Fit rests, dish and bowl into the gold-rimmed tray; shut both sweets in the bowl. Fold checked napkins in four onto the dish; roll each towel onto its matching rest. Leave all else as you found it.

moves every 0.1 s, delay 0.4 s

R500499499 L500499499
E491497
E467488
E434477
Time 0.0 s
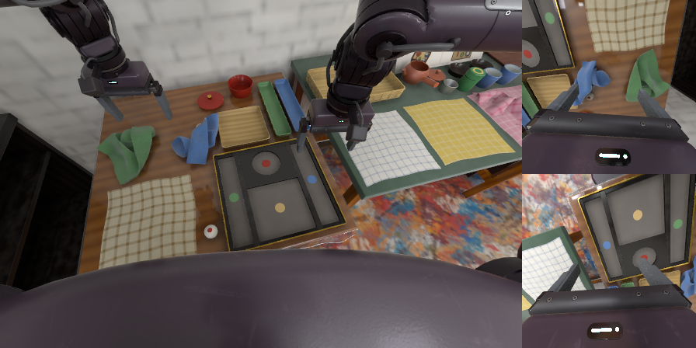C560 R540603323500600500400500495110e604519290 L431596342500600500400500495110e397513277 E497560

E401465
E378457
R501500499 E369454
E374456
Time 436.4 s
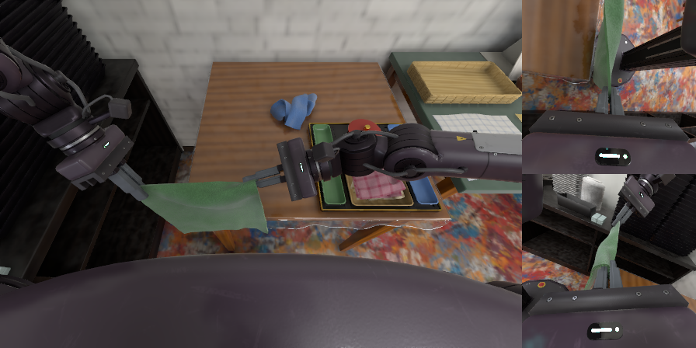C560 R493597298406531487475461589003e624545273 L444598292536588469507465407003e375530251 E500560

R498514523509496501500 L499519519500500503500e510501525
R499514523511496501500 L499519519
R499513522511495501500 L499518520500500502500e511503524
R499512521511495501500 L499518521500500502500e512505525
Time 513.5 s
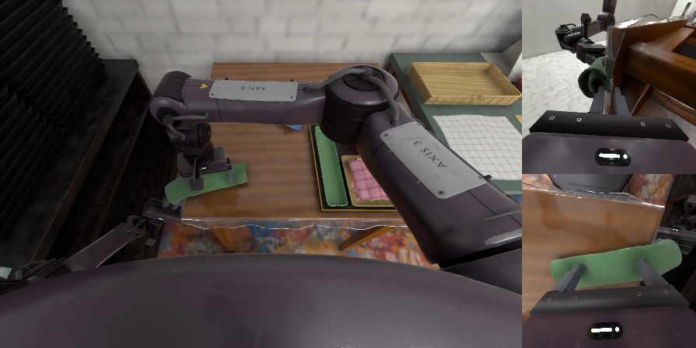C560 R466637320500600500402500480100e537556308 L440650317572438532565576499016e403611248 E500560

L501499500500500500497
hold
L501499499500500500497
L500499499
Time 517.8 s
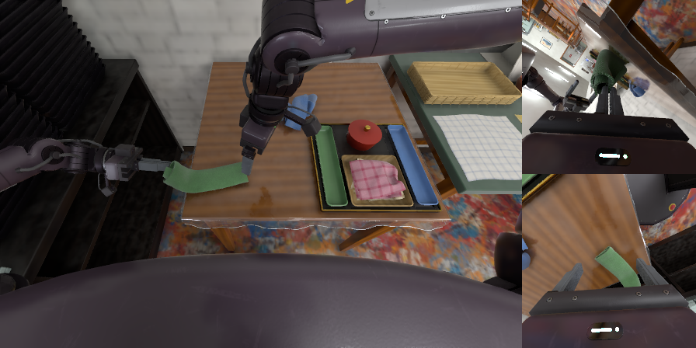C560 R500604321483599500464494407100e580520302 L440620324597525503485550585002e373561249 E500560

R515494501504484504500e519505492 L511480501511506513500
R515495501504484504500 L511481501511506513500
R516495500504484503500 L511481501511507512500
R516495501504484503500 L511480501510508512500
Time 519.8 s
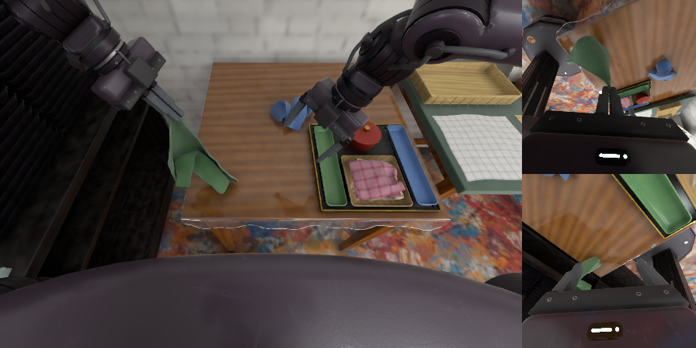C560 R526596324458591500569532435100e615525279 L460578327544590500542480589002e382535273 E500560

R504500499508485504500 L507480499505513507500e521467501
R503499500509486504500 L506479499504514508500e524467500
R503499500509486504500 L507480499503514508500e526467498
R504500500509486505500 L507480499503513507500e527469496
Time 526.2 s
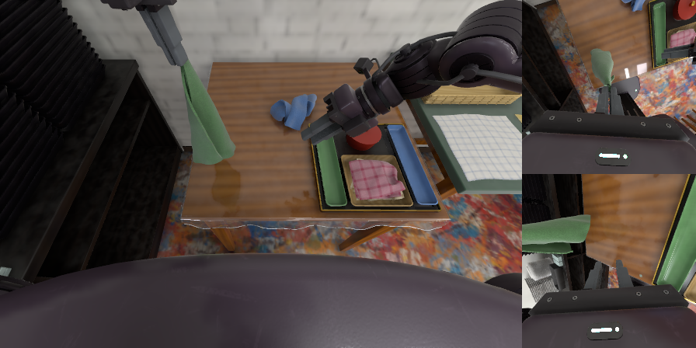C560 R528595325435576500575564515026e624533268 L470550328513599500591488460002e416487263 E500560

R497497499507494506500 L500497500503516500500
R496496499510493508500 L500497499502515500500
R496495499511492510500 L501496499502514500500
R495495499512493510500 L501496499502513499500
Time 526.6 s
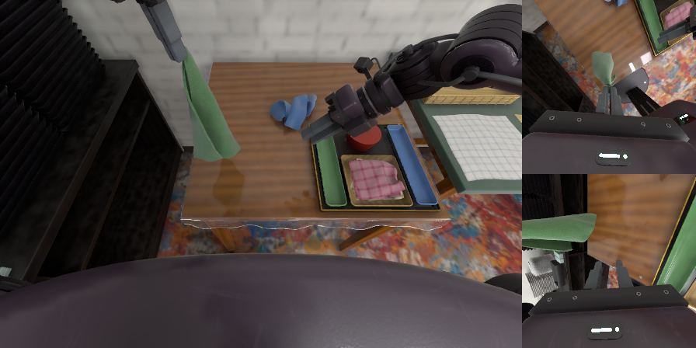C560 R528594326432574499572566520026e625534267 L470549328514599500577489437002e417486262 E500560

R495495500513494510500 L500497499502513499500e500501503
R496496499510496508500 L499497499502514498500
R497497499506498505500 L500496500502515498500e499502504
R498499499503499502500 L500496500503517498500e499502504
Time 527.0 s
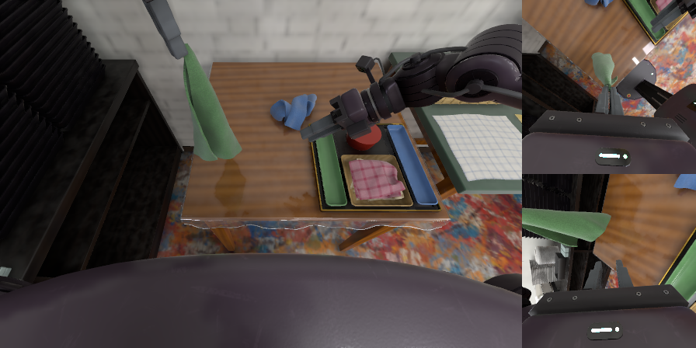C560 R526592326423564502560571538026e627538263 L471547328514599500561492421002e418485262 E500560

L501496499503518498500e500501502
L501496499503518498500
R499498499501500501500 L500495499503517498500
L500495500504517498500e500500501
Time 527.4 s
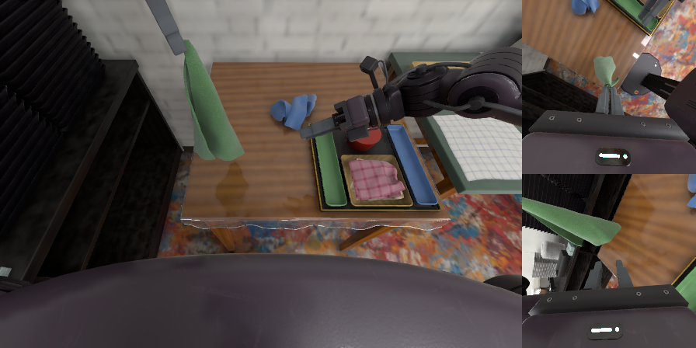C560 R525591326417556505550570550026e629542259 L471546329516599500542493409002e417485262 E500560

L500496500504518498500e499502504
L500496500504518498500e500501503
L501496499504517498500e500501503
R499499499501499500500 L501496499504517498500e499501504
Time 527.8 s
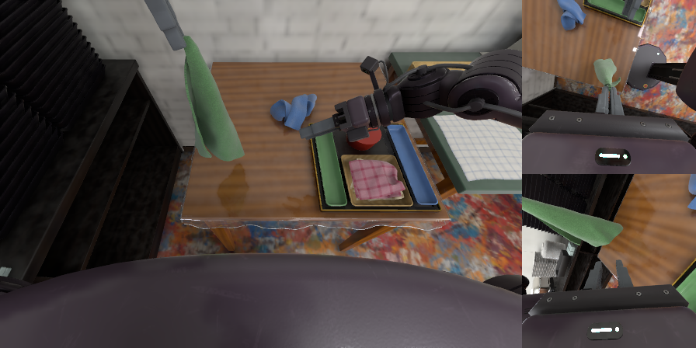C560 R525591326416555506549570551026e629542259 L472544329519598500516497401002e417485261 E500560

L501496499504518498500e500500503
R499499499501500501500 L500495499504518498500
R499499499502500501500 L500495499504517498500
R498497499507499504500 L500496499504514498500e500501502
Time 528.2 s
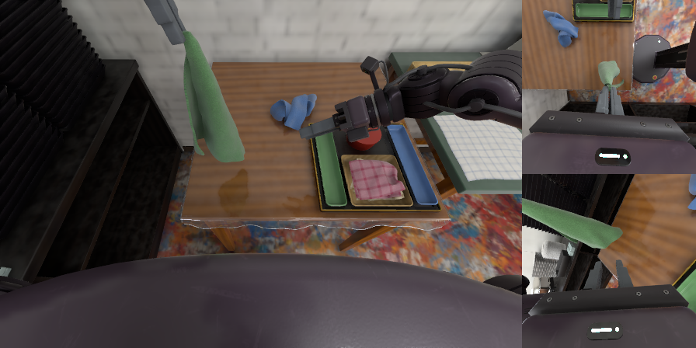C560 R525591326416555505549570551026e629542259 L473543329522598500489503401002e416486262 E500560

R496496499511498507500 L500496500503511498500e497504506
R496497498508498506500 L500498500502506498500
hold
hold
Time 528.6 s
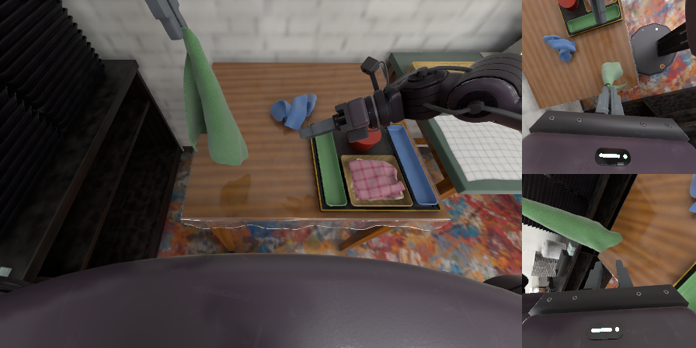C560 R525591326415553507548569554026e629542258 L473541329525597500464509407002e416486261 E500560

L499499498
hold
hold
R497497499507500504500 L500498499501504498500
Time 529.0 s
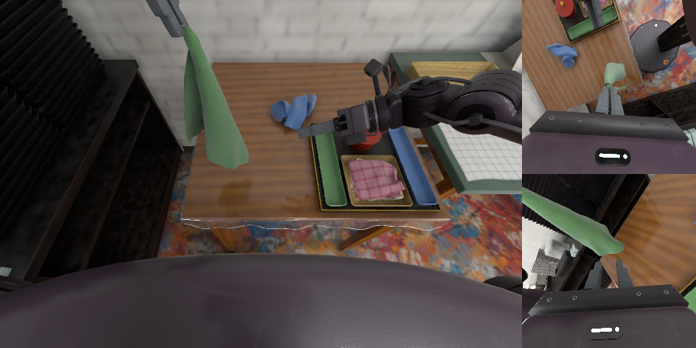C560 R524590326412546509542567561026e630545256 L473541330527596500457512411002e414487262 E500560

R494495499513499508500 L500495500502508496500
R493494499516499509500 L500494500503509494500
R492494499516500508500 L500494500503508492500
R492495499514501507500 L500493500503508491500
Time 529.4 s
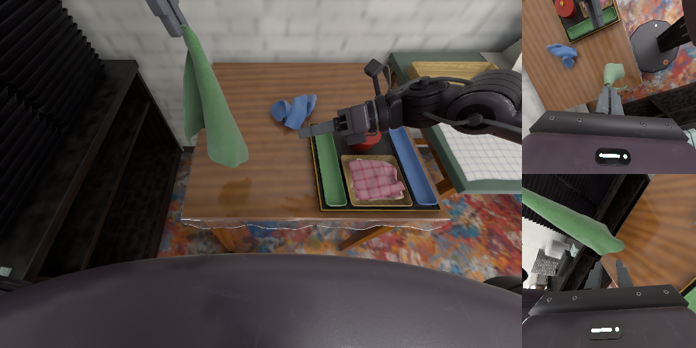C560 R523590326411545510541567562026e630545256 L473541330527596500456512411002e414487262 E500560

R494496498511500505500 L500492500503508489500e482514505
R497497498506500503500 L501490500504508487500e477520507
L500489501505509486500e476522506
L500488501506509485500
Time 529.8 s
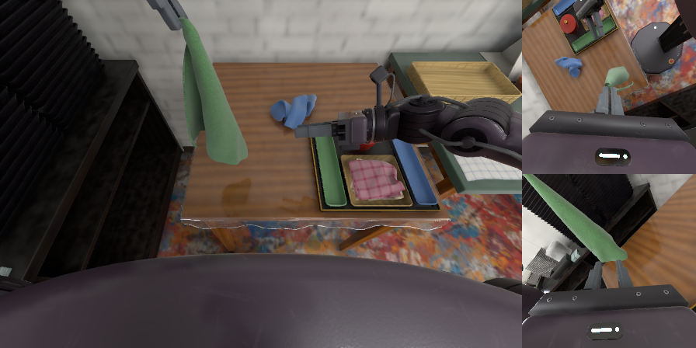C560 R521588326407531518533555577026e631548252 L474538330536593500447521418002e410489262 E500560

R499500499501500500500 L502489501506509485500
L502489500507509485500
R499499499501500501500 L502489500507508485500
R497497499505501503500 L501489500507507487500
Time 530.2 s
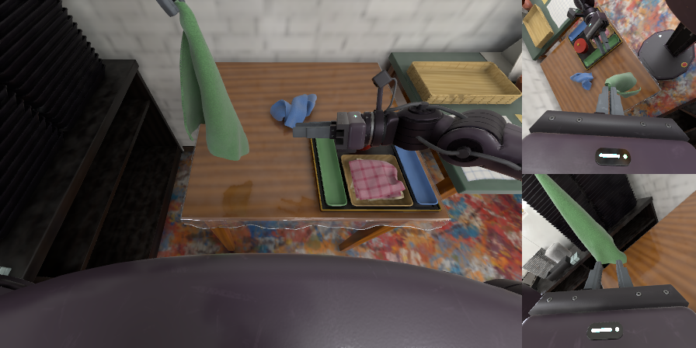C560 R520587325406525521531550581026e632549251 L474534331554584500442537427002e400497263 E500560

R495496499510502505500 L501491501506506488500
R493495498513502506500 L501492500505505489500e488516498
R491495498515503507500 L501492500505504489500
R491494499516504507500 L501492500504503489500
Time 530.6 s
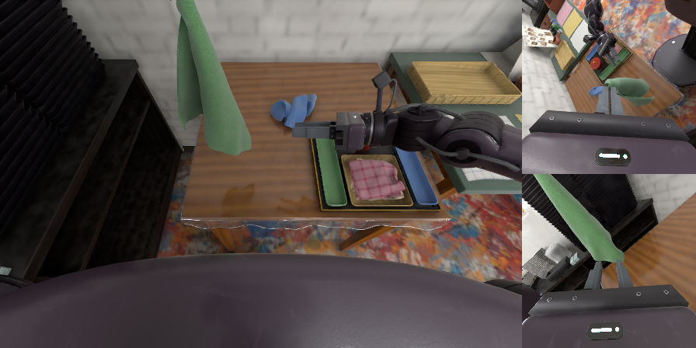C560 R519586326405523522531548582026e632549251 L475528332572569500444558441002e389509263 E500560

R491494499517504507500 L501493500503502489500
R491495499516504507500 L502493501503502488500
R492495499514505507500 L502492501503501486500
R494495499512505506500 L502491501503501484500
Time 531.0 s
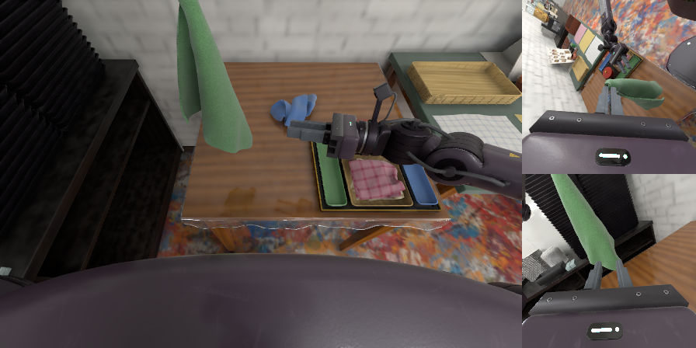C560 R516585325405510529530534589026e632550251 L476525332581558500450570448002e385514263 E500560

R494496498510504505500 L502490500502501483500
R494497499508504505500 L503490501502501482500
R495497499508504505500 L503490502503501481500
R495497499508503504500 L502490501503500481500
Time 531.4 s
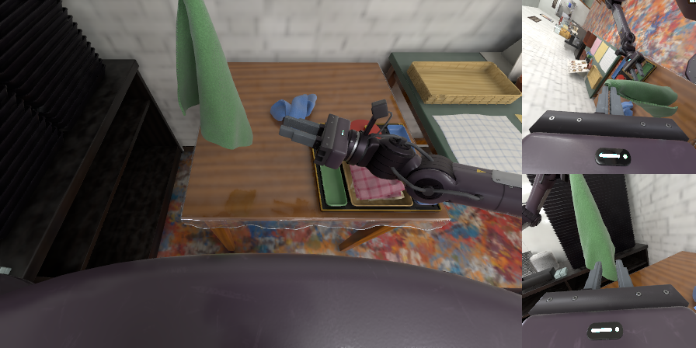C560 R512583325407493535534516593026e631552256 L477522333591542500463580452002e380523263 E500560

R495497499508503504500 L502490501502500482500
R496497499507503503500 L502492500502500486500
R498498499505502502500 L502494500501500490500
L501496499
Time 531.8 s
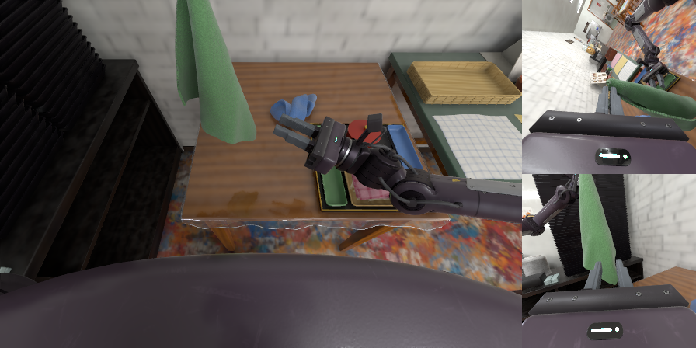C560 R510581325410481539539507592026e629555262 L478518334599516500486589456002e377534262 E500560

L500499499500500498500
hold
hold
R500500499 L501499498
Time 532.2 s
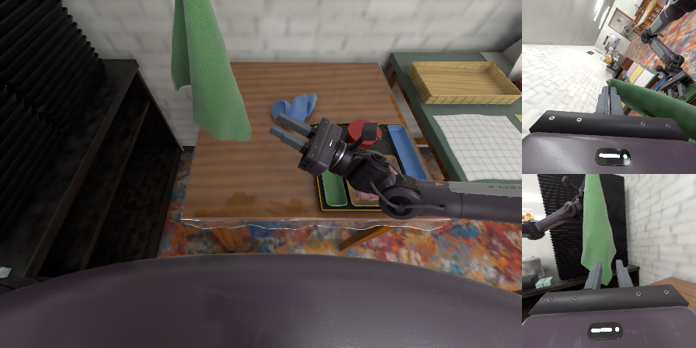C560 R508580325412474540542500591026e627558267 L478515335600497500503591458002e376541261 E500560

hold
hold
hold
hold
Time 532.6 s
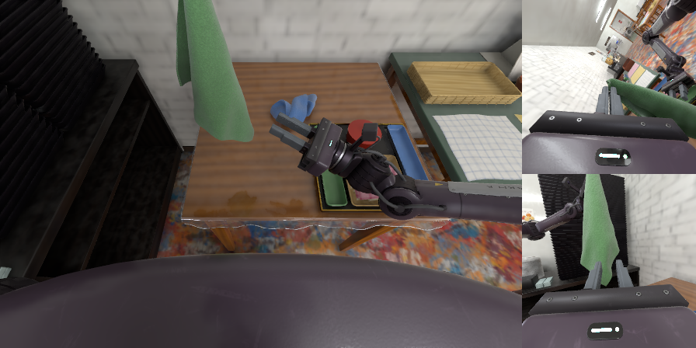C560 R508580325412474540542500591026e626558267 L478515335600496500503590458002e375541262 E500560

hold
hold
hold
hold
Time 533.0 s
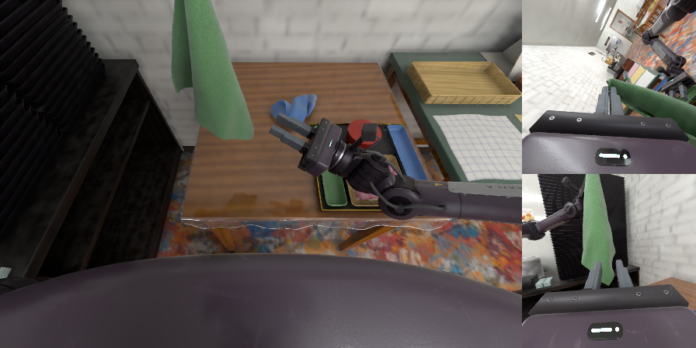C560 R508581325412474540542500591026e626558267 L478515334600496500503591458002e375541262 E500560

hold
hold
L501499499
hold
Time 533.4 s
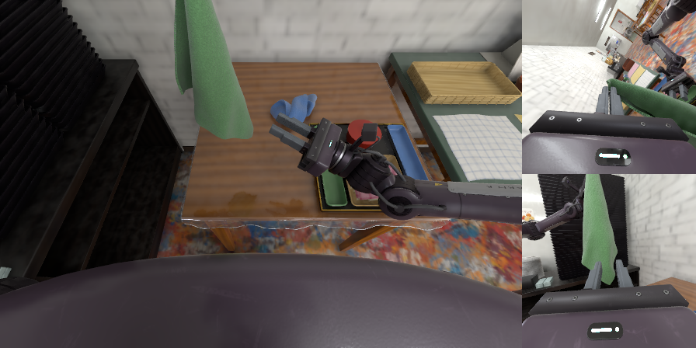C560 R508581325412474540542500591026e626558267 L478515334600496500503591458002e375541262 E500560

hold
hold
E502496
E512477
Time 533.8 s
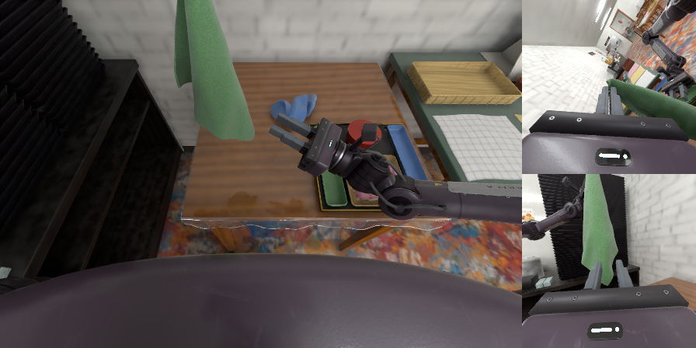C560 R508581325412474540542500591026e626558267 L479515335600496500503591458002e375541262 E500560

E526448
E539423
E542415
E535431
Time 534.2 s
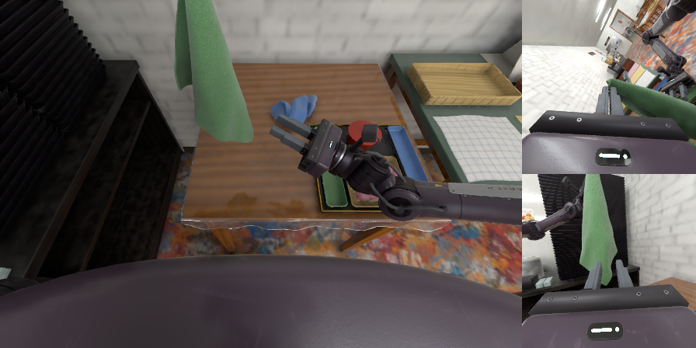C559 R509581325412474541542500591026e627558266 L479515335600496499503591458002e376541262 E500559

hold
hold
hold
hold
